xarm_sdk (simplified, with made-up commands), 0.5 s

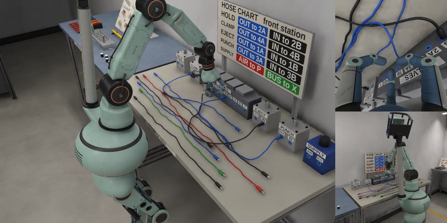R 464 -47 85, 15 -12 -98, 97 19 13, 24, tips 0 -20 133, 18 10 133, -17 10 133. Base. Camera -403 -1275 1004, 36 75 -56, 88 -48 -7
arm.set_servo_cartesian([463.8, -47.4, 84.9, 172.5, 8.2, 100.2])
arm.set_gripper_position(144)
arm.move_thumb(0.0, -19.6, 132.9)
arm.move_index(17.7, 10.4, 132.6)
arm.move_middle(-17.3, 10.2, 132.7)
base.move(0.0, 0.0, 0.0)

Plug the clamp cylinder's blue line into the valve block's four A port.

arm.set_servo_cartesian([456.8, -173.1, 85.7, 177.2, 8.0, 94.4])
arm.set_gripper_position(146)
arm.move_thumb(0.0, -20.2, 132.8)
arm.move_index(17.3, 10.5, 132.5)
arm.move_middle(-17.6, 10.3, 132.7)
